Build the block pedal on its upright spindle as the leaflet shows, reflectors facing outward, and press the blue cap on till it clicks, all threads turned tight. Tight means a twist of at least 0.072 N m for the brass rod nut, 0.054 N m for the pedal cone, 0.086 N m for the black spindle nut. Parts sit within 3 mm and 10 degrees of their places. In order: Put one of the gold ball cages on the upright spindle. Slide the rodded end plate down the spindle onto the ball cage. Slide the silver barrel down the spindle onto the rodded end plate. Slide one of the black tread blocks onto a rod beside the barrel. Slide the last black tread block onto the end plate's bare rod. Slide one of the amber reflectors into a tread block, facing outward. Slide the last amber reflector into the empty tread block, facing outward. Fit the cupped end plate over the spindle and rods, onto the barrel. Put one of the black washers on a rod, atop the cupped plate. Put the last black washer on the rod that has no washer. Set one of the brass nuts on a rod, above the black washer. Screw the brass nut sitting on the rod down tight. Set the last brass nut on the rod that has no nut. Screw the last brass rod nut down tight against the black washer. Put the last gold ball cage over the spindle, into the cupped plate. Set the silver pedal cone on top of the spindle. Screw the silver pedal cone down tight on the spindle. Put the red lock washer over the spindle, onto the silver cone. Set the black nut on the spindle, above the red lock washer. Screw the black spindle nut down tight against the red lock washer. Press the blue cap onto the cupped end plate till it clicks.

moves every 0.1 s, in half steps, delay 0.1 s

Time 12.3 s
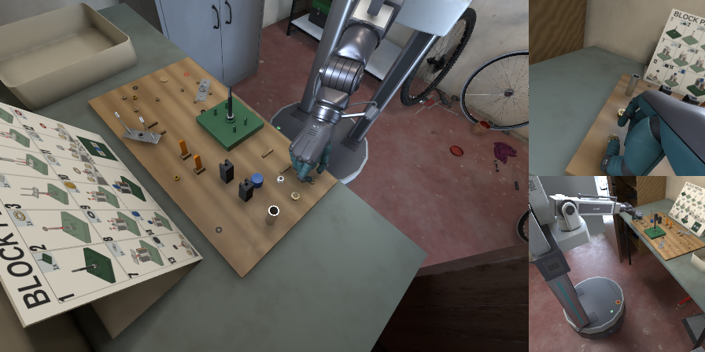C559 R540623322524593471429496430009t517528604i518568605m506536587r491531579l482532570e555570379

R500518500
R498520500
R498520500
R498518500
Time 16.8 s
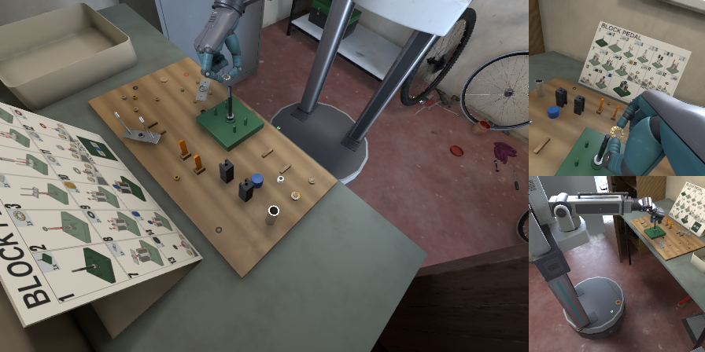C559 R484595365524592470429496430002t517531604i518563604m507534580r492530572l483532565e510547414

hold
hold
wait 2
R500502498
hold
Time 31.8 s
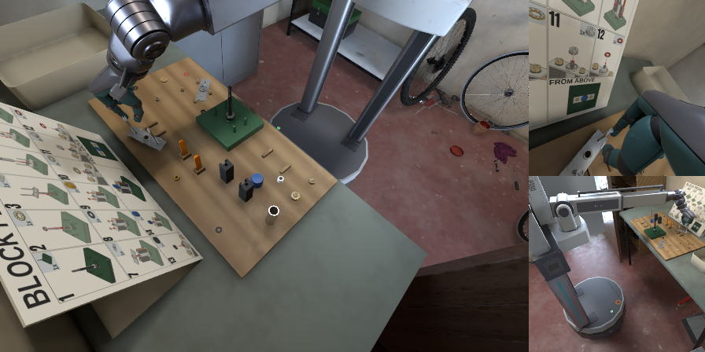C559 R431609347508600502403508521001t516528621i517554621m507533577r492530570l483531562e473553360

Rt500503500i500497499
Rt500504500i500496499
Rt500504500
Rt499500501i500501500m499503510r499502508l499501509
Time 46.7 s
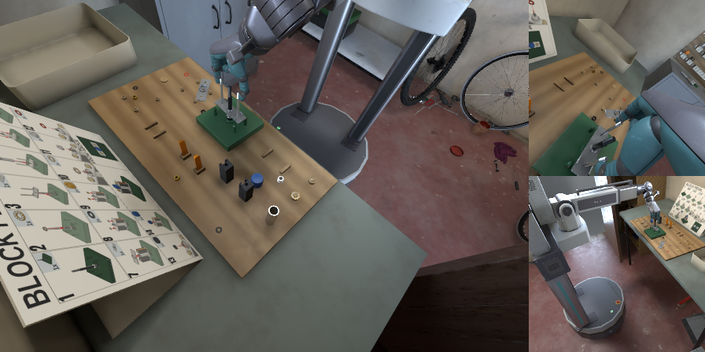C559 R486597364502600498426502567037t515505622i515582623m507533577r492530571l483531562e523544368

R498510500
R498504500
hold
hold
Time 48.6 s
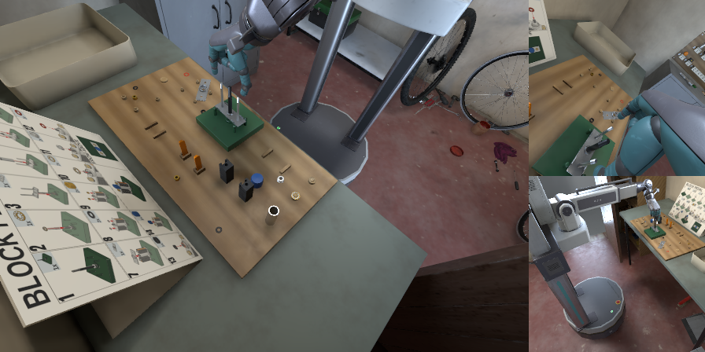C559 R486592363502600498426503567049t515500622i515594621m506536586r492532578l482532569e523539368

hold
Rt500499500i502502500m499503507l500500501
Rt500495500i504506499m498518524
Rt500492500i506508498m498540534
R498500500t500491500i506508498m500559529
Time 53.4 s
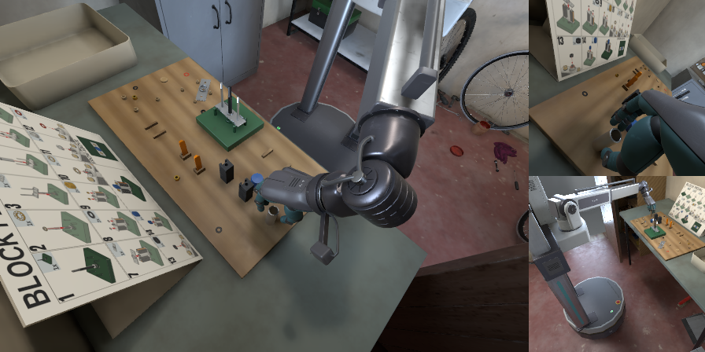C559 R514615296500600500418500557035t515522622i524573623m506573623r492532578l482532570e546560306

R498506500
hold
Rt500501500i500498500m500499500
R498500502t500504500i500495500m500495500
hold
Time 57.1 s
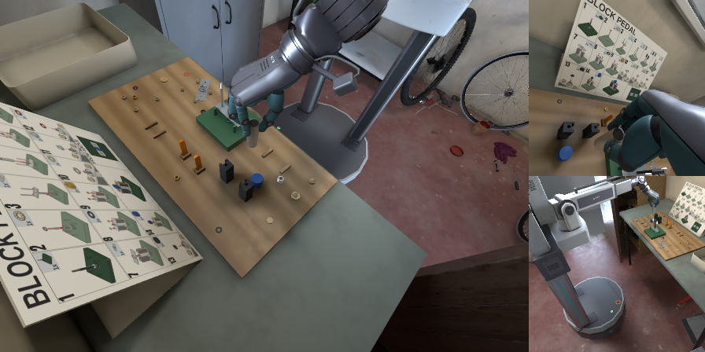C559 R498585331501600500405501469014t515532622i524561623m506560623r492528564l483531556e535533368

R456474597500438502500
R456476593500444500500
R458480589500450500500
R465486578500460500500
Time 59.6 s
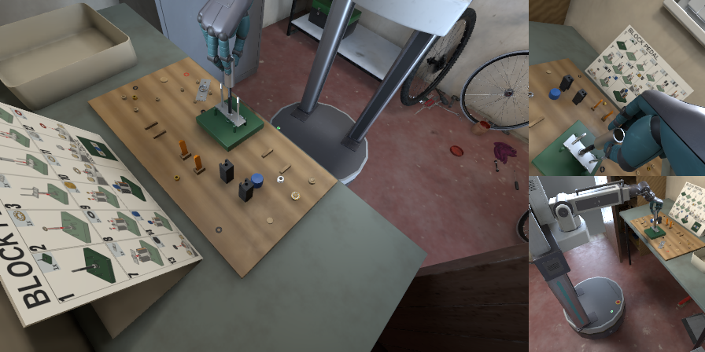C559 R487582363500600500443500418014t515532622i523561622m506560623r492528564l483531556e518532403

R500512500
R500518500
R498524500
R498536500
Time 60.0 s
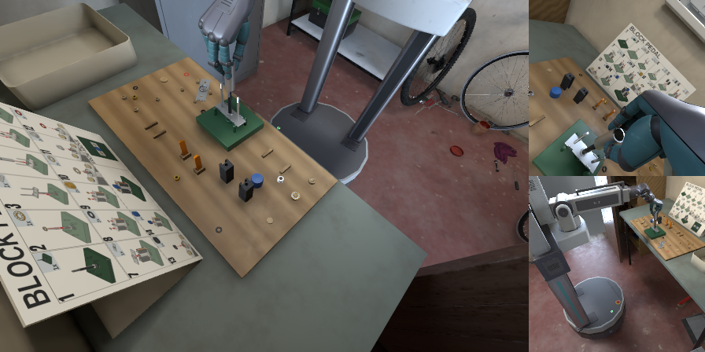C559 R487586363500600500443500418014t515532622i523561622m506560623r492528564l483531556e519535403

R498542500
R498544498
R498544498
R500538500
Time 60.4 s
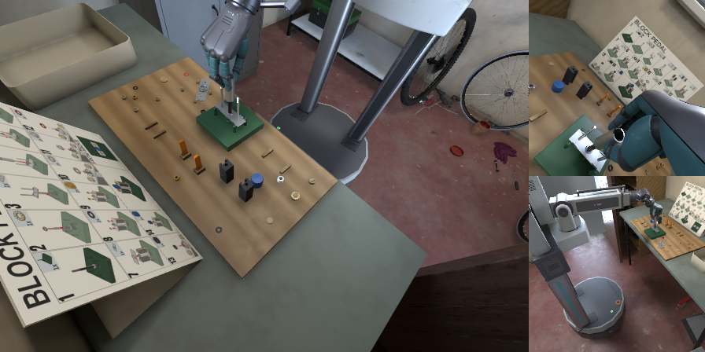C559 R487594363500600500443500418014t515532622i523561622m506560623r492528564l483531556e518542403

R500532500
R500526500
R498520498
R498516500
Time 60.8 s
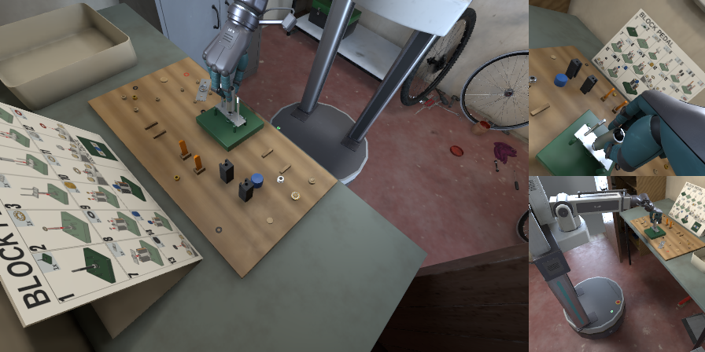C559 R487601363500600500443500418014t515532622i523561622m506560623r492528564l483531556e518547403

R498512500
R498510500
R500508498
hold
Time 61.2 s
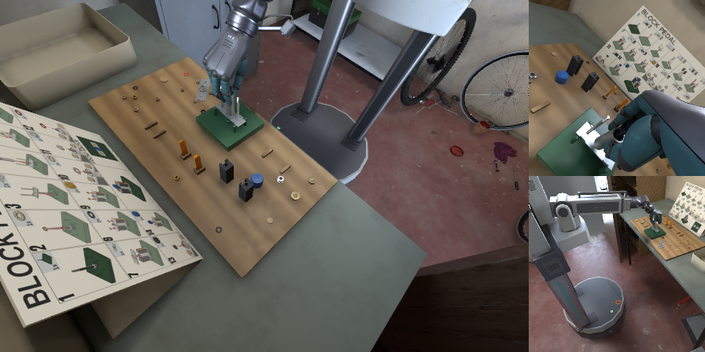C559 R487603363500600500443500417014t515532622i523561622m506560623r492528564l483531556e518549403

hold
R498500500
hold
hold
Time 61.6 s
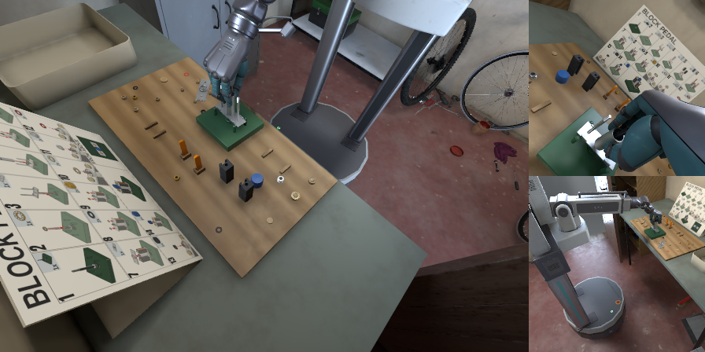C559 R487604363500600500443500418014t515532622i523561622m506560623r492528564l483531556e518549403

hold
hold
R498500500
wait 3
Rt500507498i500497500m500496499r500500499
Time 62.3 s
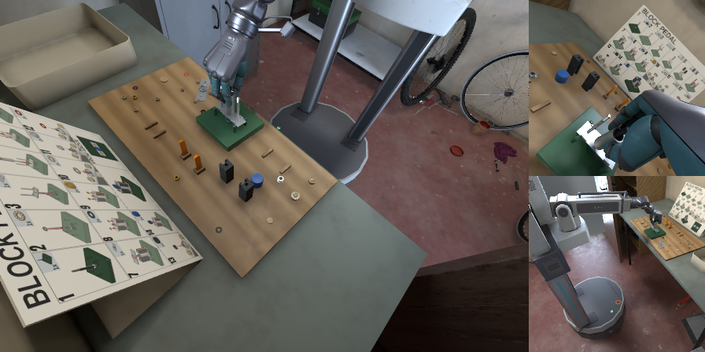C559 R487604363500600500443500418014t515532622i523561622m506560623r492528564l483531556e518549403

Rt500501500i500501500m500500499r500500499l499500500
R498498500t500499500m500501500r499500500l499500500
Rr499500500l501500500
Rt500499500i500503500m500501500r500500501l501500500
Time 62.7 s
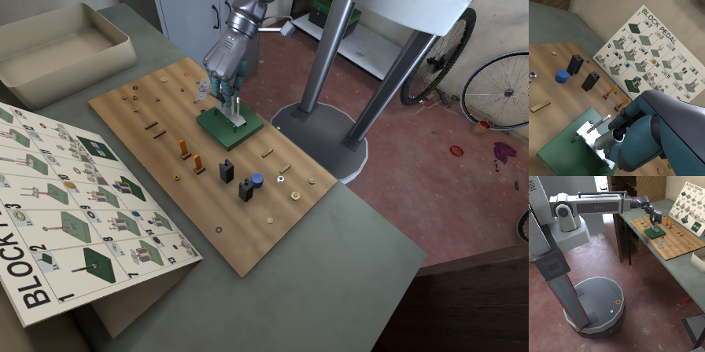C559 R487603363500600500443500418017t515530623i523563623m506562623r491528564l482531556e518549403

Rt500499500i500504500r501500500
Rt500495500i500505500m500505500r500500501l500500501
Rt500494500i500506500m500507500r500500503l500499505
Rt500496500r499502509l500501510
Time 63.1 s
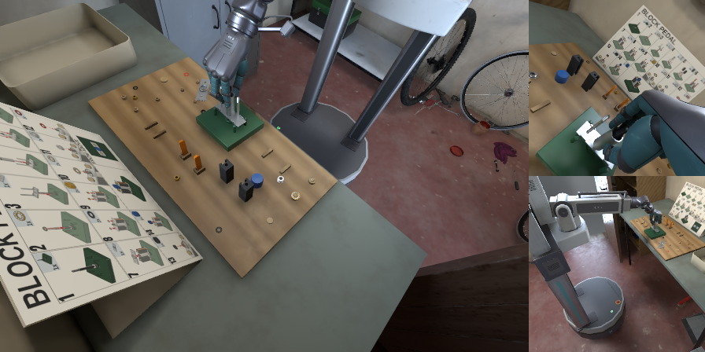C559 R487603363500600500443500418026t515526623i523568623m506566623r492528566l482531557e518549403

Ri500502500l500500506
Rt500500499r500501505l501500506
R498494498r500501503l500501506
R498482498r500501503
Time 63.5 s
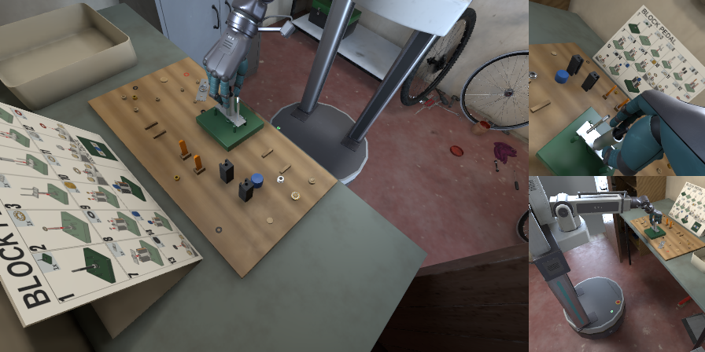C559 R487603363500600500443500418030t515525622i523570623m506570623r492530574l482530566e518548403

R498466500i501500500r500501503l500502504
R500454500r500501502
R503444490t500497500i500503500m500504500l500501502
R506438476500502500500i500503500
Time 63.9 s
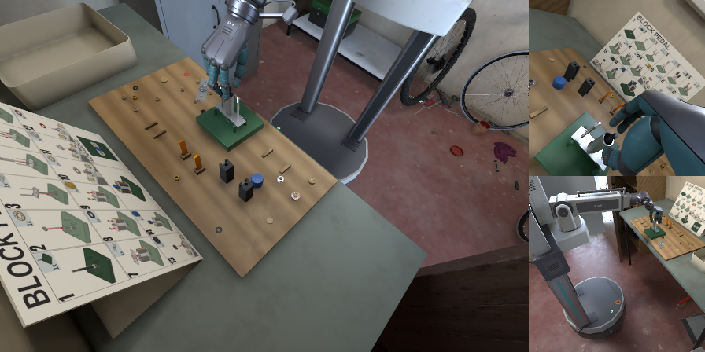C559 R487593362500600500443500418031t515524622i524570623m506570623r492532578l482532569e519541402

R509454452500504500500
R515488423500506500500
R520518405500508500500
R523532399500510500500
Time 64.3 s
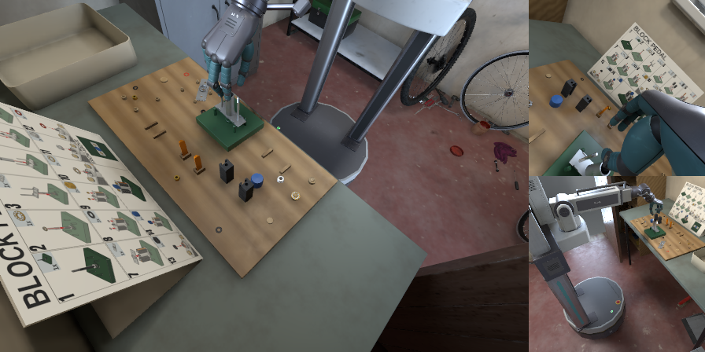C559 R490589348500600501440500420036t515522622i524573623m506573623r491532578l482532570e521537389

R523536399500510500500
R523538397498510500500
R522538401498510500500
R522536407500510500500
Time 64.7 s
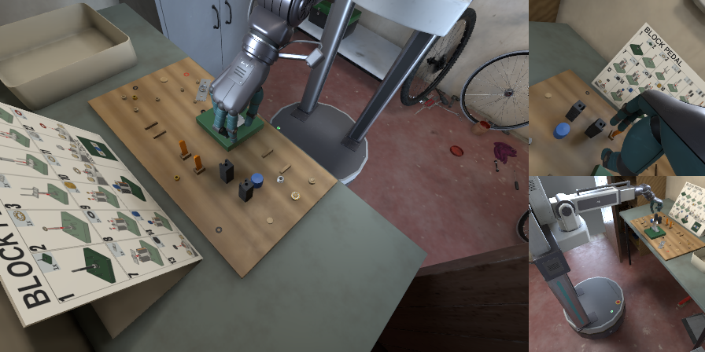C559 R495597327500600501434501425036t515522622i524573623m506574623r491532578l482532570e525544369

R520534415500508500500
R517534429498506502500
R511532451498504502500
R506528470
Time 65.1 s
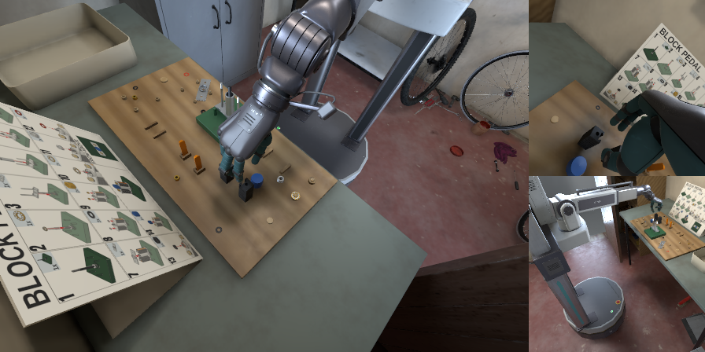C559 R499604312499600501430500428036t515522622i524573623m506574623r491532578l482532570e529550355

R501520484
R500510494
hold
hold
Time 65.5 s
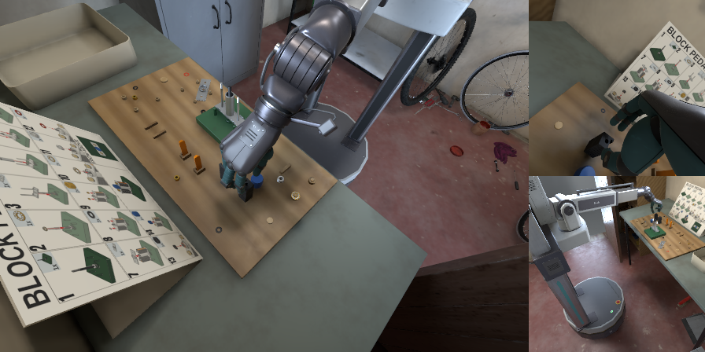C559 R499607310499600500430500428036t515522622i524573623m506574623r491532578l482532570e529553353

hold
R498512502500502498500
R496522504
R496528502
R498528500
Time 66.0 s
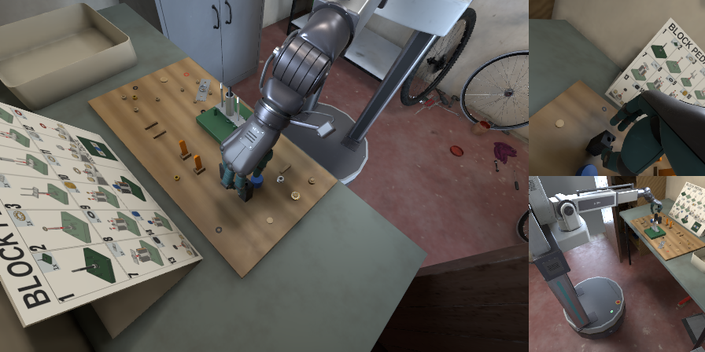C559 R499610310500600500429500429036t515522622i524573623m506574623r491532578l482532570e529556353

R498524500
R498518500
R498508500498500498500
hold
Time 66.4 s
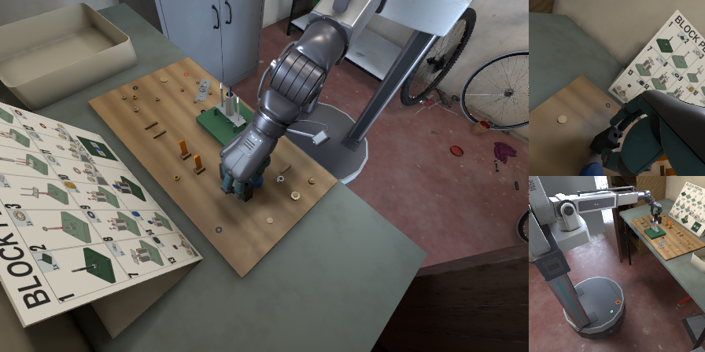C559 R499615310500600500429500429036t515522622i524573623m506574623r491532578l482532570e528559353

R498500502500500500500
Rt500502500i500496500m500498500
Rt500505500i500493500m500495500
Ri500493500
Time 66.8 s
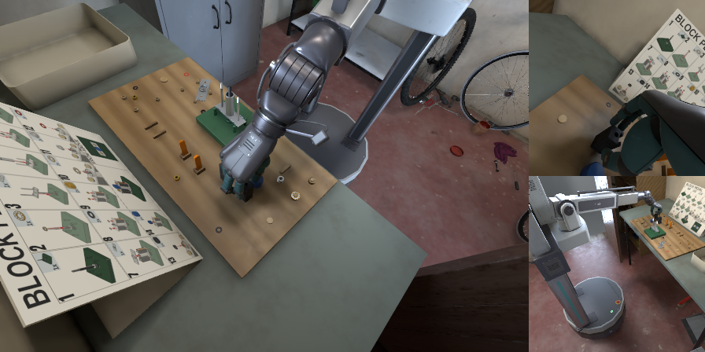C559 R499615310500600500429500429034t515523622i524571623m506573623r491532578l482532570e528559353

Rt500505500i500493499m500495500
Rt500504500i500493499m500495500
Rt500504500i500494499m500495500
Rt500499500i500501500m500495500
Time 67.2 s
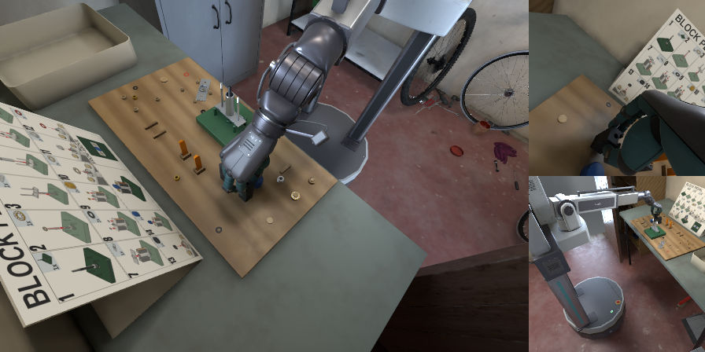C559 R499615310500600500429500429022t515528622i524563623m506566623r491532578l482532570e528559353

Rm500495500
Rt501501500i499501500m500499500
Rt501507499i499498500m500499499r500499499l501500500
Rt501513497i499495499m500497498r500499496l501499496
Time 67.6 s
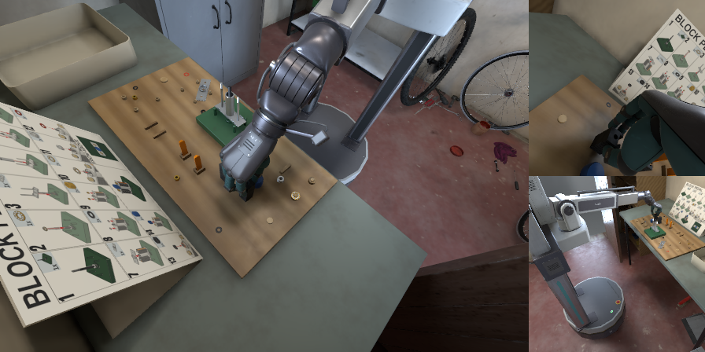C559 R499615310500600500429500429022t515527622i524564623m506563623r491532578l482532570e528559353

Rt501511497l502499496
Rt500509497i500494499m500494498r500499496
Rr500499496l502500496
Rr500499496l501499496
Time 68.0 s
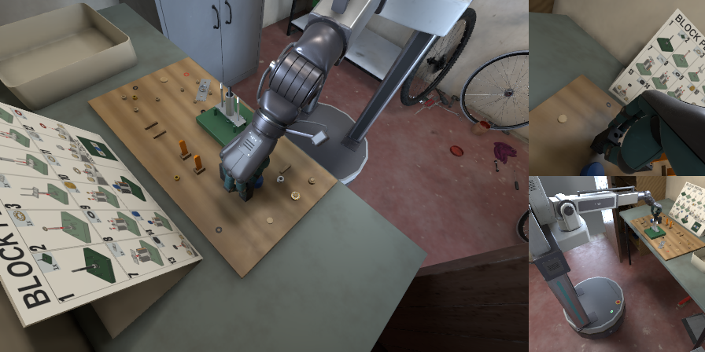C559 R499615310500600500429500429018t515530622i524563623m506563623r492531574l483531566e528559353

Ri499495499r500499496
Ri499496499r500499496l501499496
hold
R500494500r500499496l501500497
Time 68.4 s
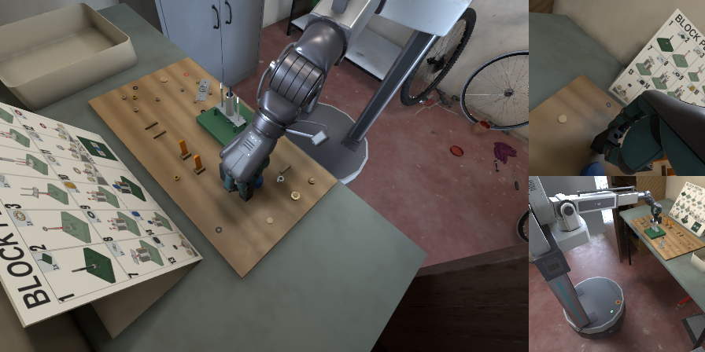C559 R499615310500600500429500429018t515529622i524562623m506563623r492529570l483530561e528559353

R500484500r500499496
R498476504
R495470508r500500496l500501499
R493464518
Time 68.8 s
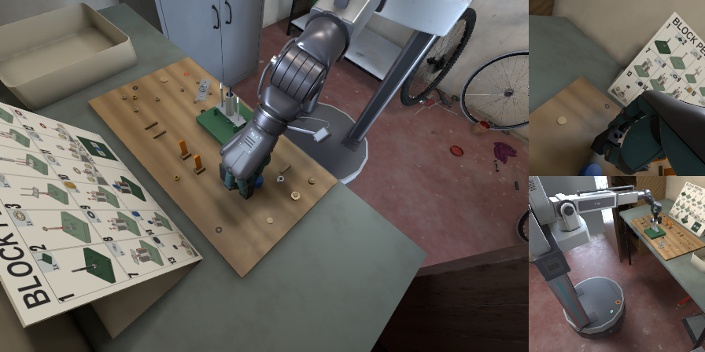C559 R499611311500600500430500429018t515529622i524562623m506563623r492528567l484530558e528555354

R490460525
R486456533
R485452539
R483444545
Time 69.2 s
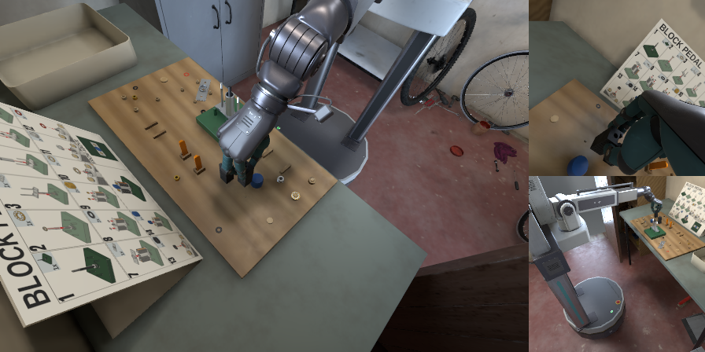C559 R497602316500600500429500429018t515529622i524563623m506563623r492529565l483531557e527547360

R481440551
R478438559
R476438569
R473440578
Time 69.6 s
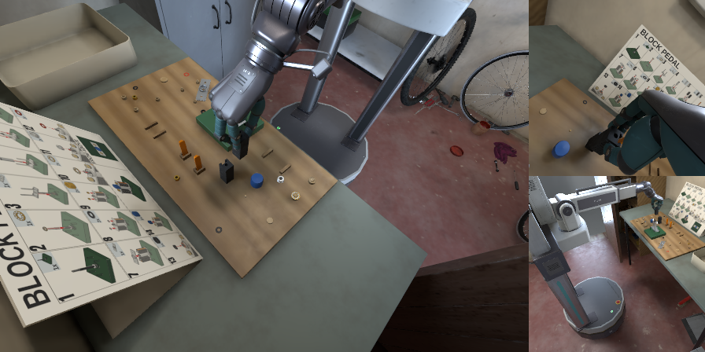C559 R493589328500600500430500429018t515529622i524563623m506563623r492529565l483531557e524536372

R470444586
R468450592
R466458596502502500500
R466476598
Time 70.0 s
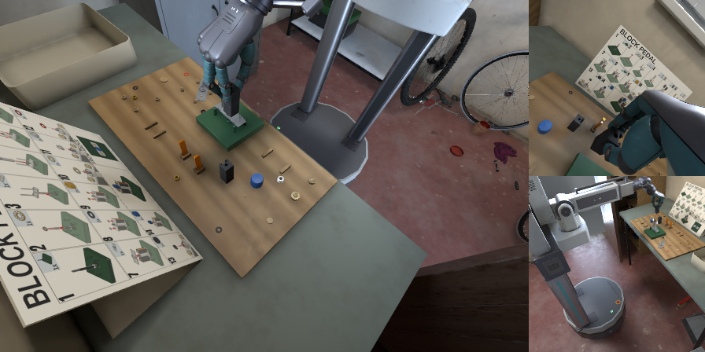C559 R487578347500600499429500429018t515529622i524563623m506563623r492529565l483531557e520527389

R466494596
R470508586
R476518569
R483526545
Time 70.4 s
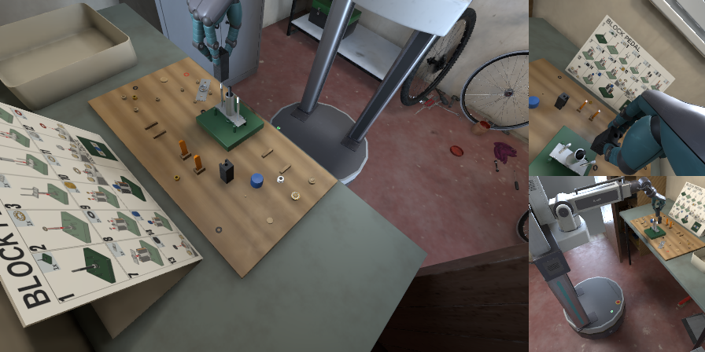C559 R481577366500600500429500429018t515529622i524563623m506563623r492529565l483531557e517528405

R490526525
R493516510
hold
hold
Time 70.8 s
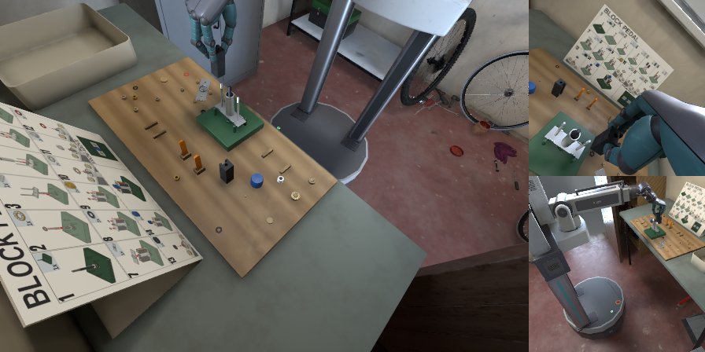C559 R479581371501600500429500430018t515529622i524563623m506563623r492529565l483531557e516531407

R500500500
hold
R502502496498502500500
R505504490
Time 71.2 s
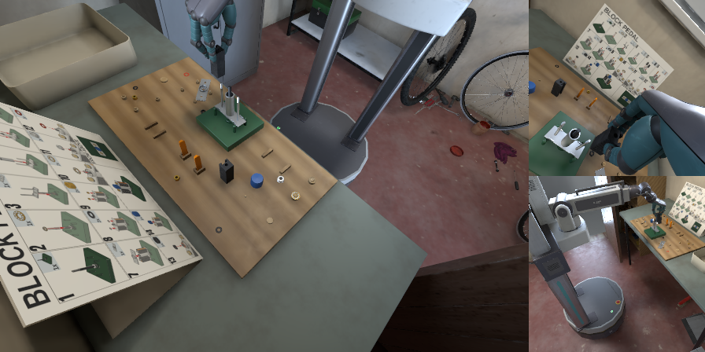C559 R479581371500600500429500430018t515529622i524563623m506563623r492529565l483531557e516531407

R507504490498500498500
R505504490498500498500
R505506492
R505506492498502500500
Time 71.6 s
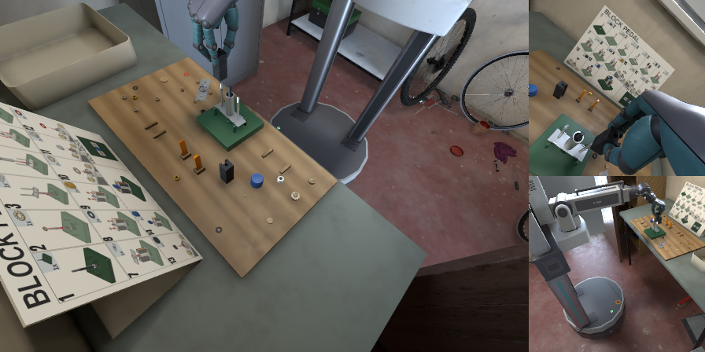C559 R480582369501600498428500430018t515529622i524563623m506563623r492529565l483531557e517532406

R502508494
R500510496
R498510498
R498508500
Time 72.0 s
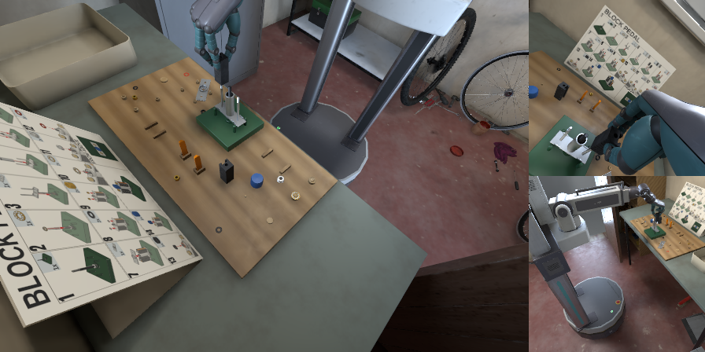C559 R481584368501600498428499431018t515529622i524563623m506563623r492529565l483531557e518533406

R500506500
hold
R498502498
hold
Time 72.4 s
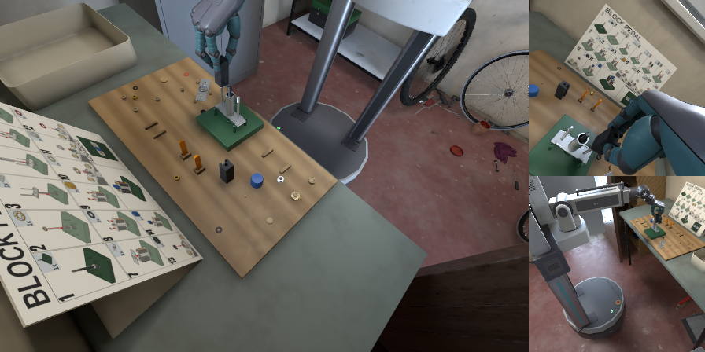C559 R481585368501600498428499431018t515529622i524563623m506563623r492529565l483531557e518534406

hold
R500510500
R500522500
R498534500
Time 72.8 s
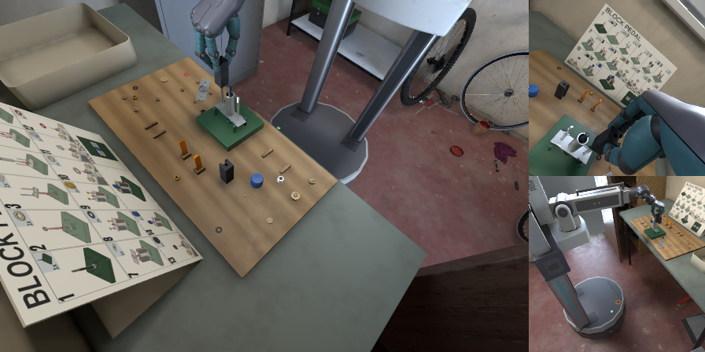C559 R481586368501600498428499431018t515529622i524563623m506563623r492529565l483531557e518536406

R498540498
R498540498
R500538500
R500536500
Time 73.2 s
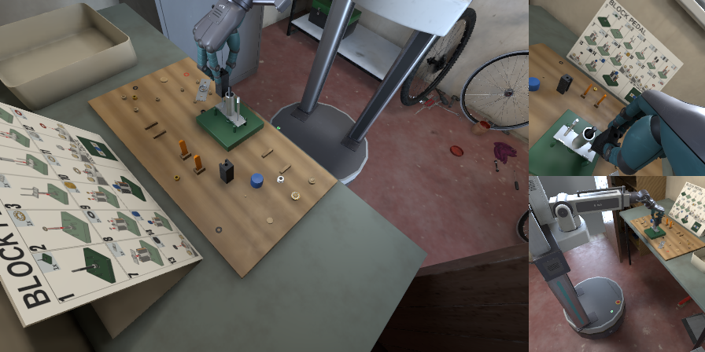C559 R481594368501600498428499431018t515529622i524563623m506563623r492529565l483531557e518542406

R498530500
R498526498
R498520500
R500516500
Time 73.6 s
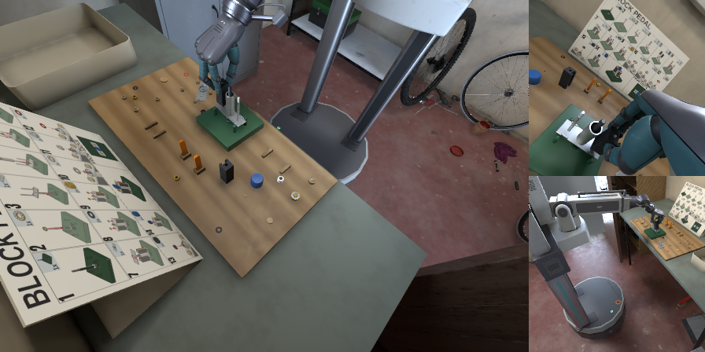C559 R481600368501600498428499431018t515529622i524563623m506563623r492529565l483531557e517547406

R500512500
hold
hold
hold
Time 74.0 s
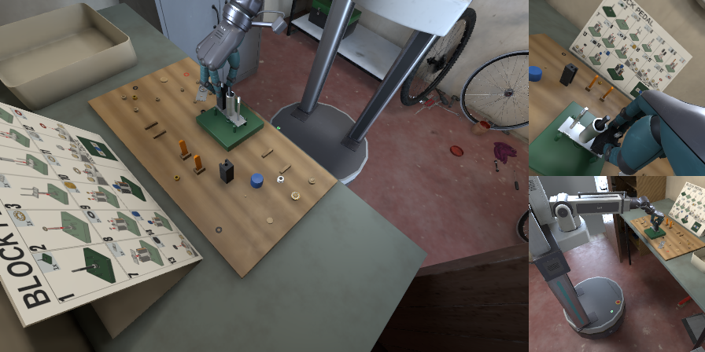C559 R481602368501600498428499431018t515529622i524563623m506563623r492529565l483531557e518548406

Rt500504499i500498499m500498499l501500500
R498498498t500501500i500499500m500500499r500500501l500500501
Rt500499500i500501500m500501500r500500501l500500501
Rr500500499l500500501
Rt500499500i500501500m500501500r500500499l500500499
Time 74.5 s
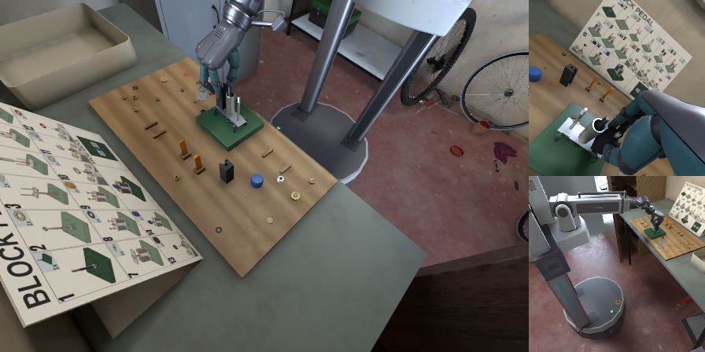C559 R481602368501600498428499431021t515528622i524564623m506565623r492529566l483531557e517548406

Rt500499500i500501500m500501500
Rt500495500i500505500m500505500r500500501l500500501
Ri500507500m500505500r500500504l500500502
Rt500497500i500505500r500499506l500500508
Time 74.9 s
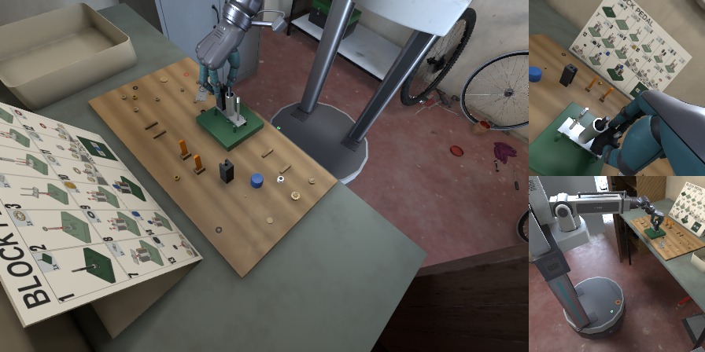C559 R481602368501600498428499431029t515524622i524568623m506569623r492529567l483531558e517548406

Rt501500500m500502500r499502508l500500510
R498496500r499502508l500501509
R498488500r499501503l500500505
R500478500t500501500r500501502l500501503
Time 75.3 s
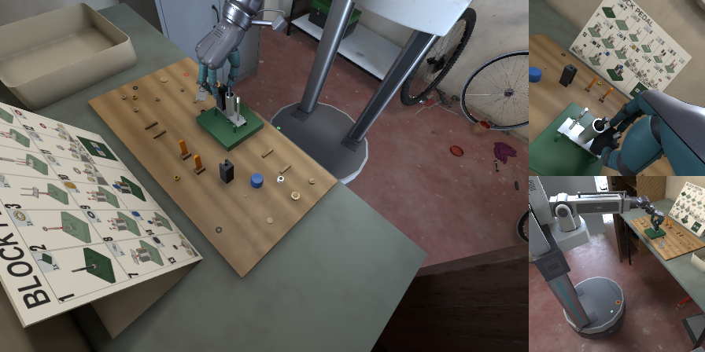C559 R481601368501600498428499431031t515524622i524570623m506570623r491530576l483531567e517547406

R500470500r500501502l500501502
R500466500l500501502
R498466498l500501502
R498474498l500501502
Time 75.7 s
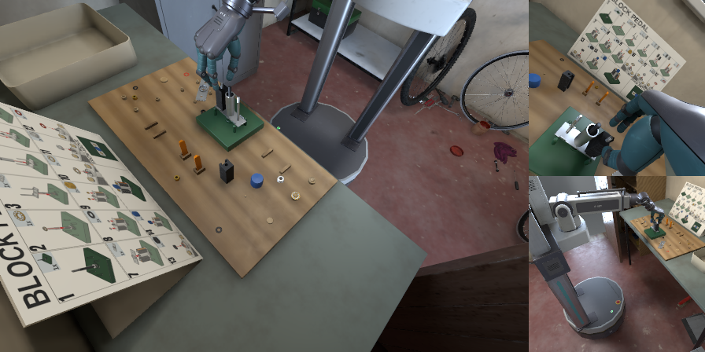C559 R481594368501600498428499431031t515525622i524570623m506570623r491531578l482532569e518541406

hold
R498498500
hold
hold
B499497500
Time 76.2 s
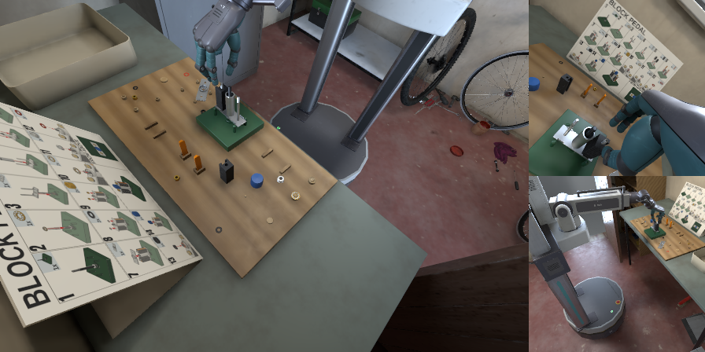C559 R481592368501600498428499431031t515525622i524570623m506570623r491531579l482532570e518540406

B497487500
B495473500
B493462500
B492458499
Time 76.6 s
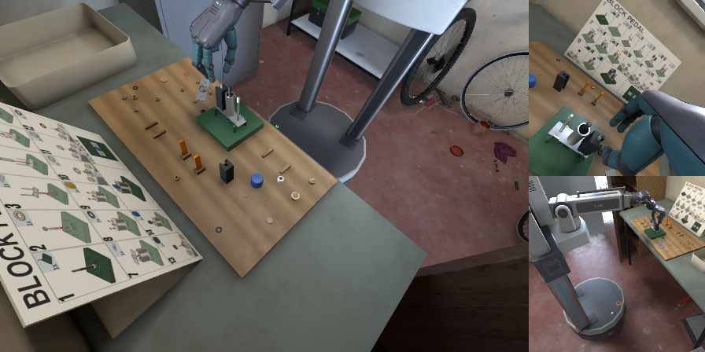C559 R476592373501600498428499431031t515525622i524570623m506570623r491531579l482532570e510540413

B493464499
B495475500
hold
hold
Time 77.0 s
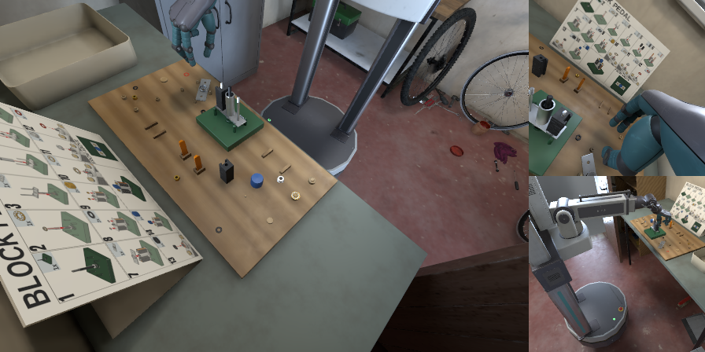C559 R466592384502600497428499431031t515525622i524570623m506570623r491531579l482532570e503540421

hold
hold
hold
hold
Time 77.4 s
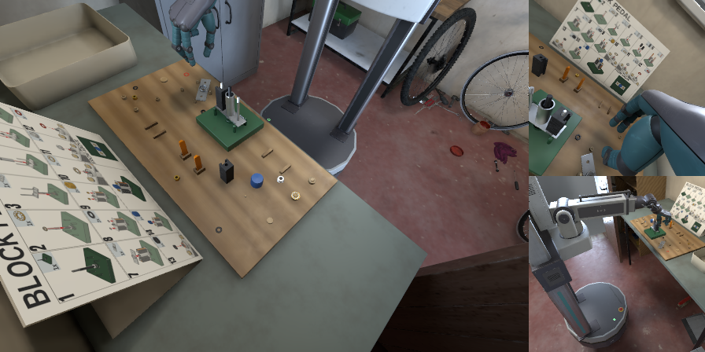C559 R466592383501600498428499431031t515525622i524570623m506570623r491531579l482532570e503540421

hold
R503502486500488500500
R508504470502472498500t500497500i500503500m500503500
R513508457504456496500
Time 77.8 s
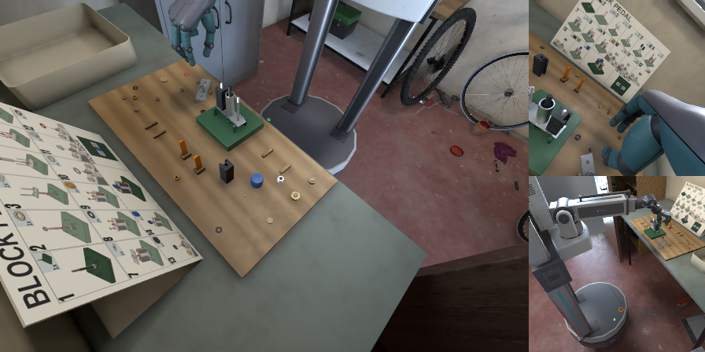C559 R467592381501600498432499426031t515525622i524570623m506571623r491531579l482532570e501540419

R515508449506444496500
R516508443506432498500t500499500
R516508443506428498500
R515508447506426498500
